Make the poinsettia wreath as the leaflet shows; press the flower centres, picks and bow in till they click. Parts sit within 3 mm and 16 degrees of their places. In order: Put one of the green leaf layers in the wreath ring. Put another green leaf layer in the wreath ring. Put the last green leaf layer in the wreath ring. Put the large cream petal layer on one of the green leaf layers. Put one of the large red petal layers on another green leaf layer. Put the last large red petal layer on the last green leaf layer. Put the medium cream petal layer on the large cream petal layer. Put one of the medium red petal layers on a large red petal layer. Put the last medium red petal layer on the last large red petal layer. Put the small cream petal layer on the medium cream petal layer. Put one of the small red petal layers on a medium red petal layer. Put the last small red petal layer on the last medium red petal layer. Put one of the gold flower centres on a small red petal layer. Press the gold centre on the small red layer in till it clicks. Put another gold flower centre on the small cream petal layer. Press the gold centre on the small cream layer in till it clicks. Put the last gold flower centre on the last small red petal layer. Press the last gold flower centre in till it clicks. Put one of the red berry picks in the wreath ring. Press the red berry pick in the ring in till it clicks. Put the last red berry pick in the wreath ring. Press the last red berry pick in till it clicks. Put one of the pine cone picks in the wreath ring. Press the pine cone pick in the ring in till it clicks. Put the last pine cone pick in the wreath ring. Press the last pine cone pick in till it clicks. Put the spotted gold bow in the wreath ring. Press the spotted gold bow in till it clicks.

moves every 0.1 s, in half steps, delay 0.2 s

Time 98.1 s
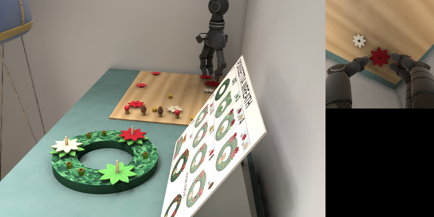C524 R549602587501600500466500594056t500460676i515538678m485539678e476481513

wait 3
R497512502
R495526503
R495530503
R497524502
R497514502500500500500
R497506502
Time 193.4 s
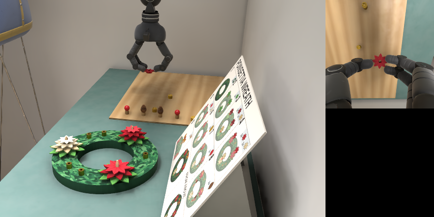C524 R486593554501600501402500522027t500473659i515522660m485522660e467466456

R488498396498508501500e453500406
R489498398498506501500e450500408
R490498395498506501500e445496411
R490498395500506500500
R490496395499506498500
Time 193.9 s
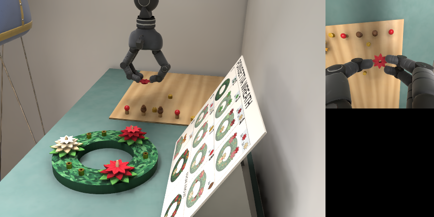C524 R483593524500600500404500528027t500473659i515522660m485522660e454465429

R490496395497506500500
R489498398498506501500e433504422
R488498396498506501500e429498427
R488496393498506501500e425500428
R488496396498506501500e424508431
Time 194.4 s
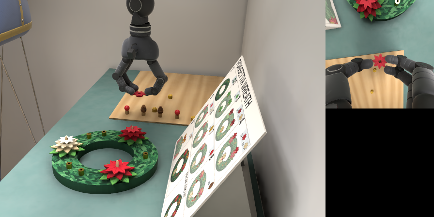C524 R480593495500600501406500534027t500473659i515522660m485522660e435466406

R490498395497508500500e426510437
R490498395497508500500e424510441
R490496395499506498500e422512445
R490498395500506500500e423512449
R490498395498506501500e426512454
